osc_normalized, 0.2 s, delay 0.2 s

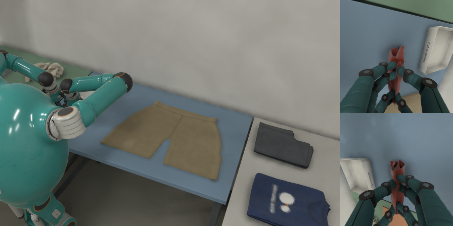R 390 70 909, 40 16 -90, -89 -17 -43, 0, tips 0 -8 146, 12 8 146, -12 6 148. L 376 152 907, 42 -2 -91, 89 17 41, 0, tips 0 11 144, 12 -7 145, -12 -3 146. Base. Camera -746 -1059 2093, 71 36 -60, 51 -85 9

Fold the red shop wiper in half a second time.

[-0.065, -0.010, -0.001, -0.010, 0.060, 0.002, 1.00, 0.000, 0.000, 0.000, 0.000, 0.000, 0.000, 0.000, 0.000, 0.000, -0.068, -0.014, -0.001, -0.011, 0.062, 0.000, 1.00, 0.000, 0.000, 0.000, 0.000, 0.000, 0.000, 0.000, 0.000, 0.000, 0.000, 0.000, 0.000]
